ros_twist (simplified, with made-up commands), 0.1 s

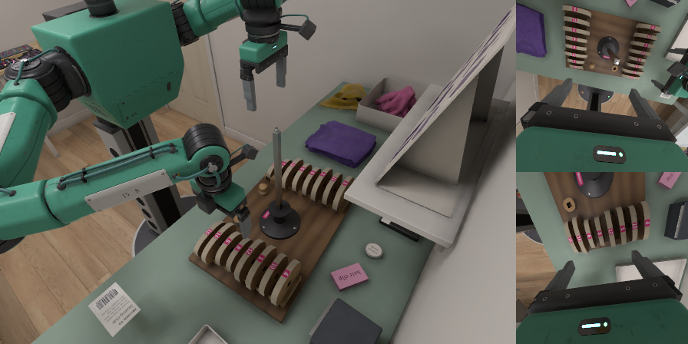R 608 -211 254, -3 5 -100, 100 -5 -3, 110. L 578 18 445, 0 0 -100, 0 -100 0, 110. Base. Camera 931 -480 776, -46 57 -69, 82 57 -7

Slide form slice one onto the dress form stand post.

right_twist: {linear: {x: 0.018, y: 0.025, z: 0.009}, angular: {x: -0.13, y: -0.03, z: 0.15}}
right_gripper: {position: 0.110}
left_twist: {linear: {x: 0.000, y: 0.000, z: 0.000}, angular: {x: 0.00, y: 0.00, z: 0.00}}
left_gripper: {position: 0.110}
cmd_vel: {linear: {x: 0.000, y: 0.000}, angular: {z: 0.00}}
